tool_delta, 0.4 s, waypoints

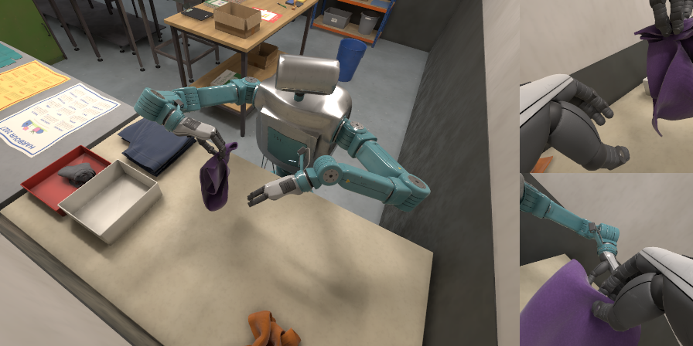R -88 552 496, 41 90 -16, 84 -44 -32, 4, tips 17 42 122, 20 61 126, 4 60 124. L 43 636 403, -50 85 17, 75 32 58, 43, tips 15 -18 124, 21 -76 125, 4 -76 125. Base. Camera 1684, 6 79 61, 100 -7 0

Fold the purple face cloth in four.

R495505490500497505496t499511496i500487495m500496498 L499493513509512480500t500500500i500501500m500500500 B500500500
